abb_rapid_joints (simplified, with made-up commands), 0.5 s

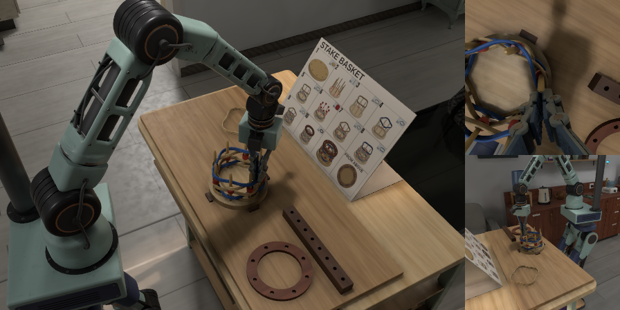R joints -16 31 4 107 -3 43 -31, 480 156 950, 0 0 -100, 80 -60 0, 3. Torso joints 397. Base. Camera 164 -657 1874, 21 68 -70, 96 -29 0
MoveAbsJ [-16.4,30.8,3.6,106.5,-3.1,42.7,-31.4], v10, fine, tool0;
g_MoveTo 3.4;
Set_torso [397.5];
Set_base [0.0,0.0,0.0];

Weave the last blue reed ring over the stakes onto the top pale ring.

MoveAbsJ [-16.5,30.9,3.5,106.8,-3.0,42.3,-30.9], v10, fine, tool0;
g_MoveTo 18.4;
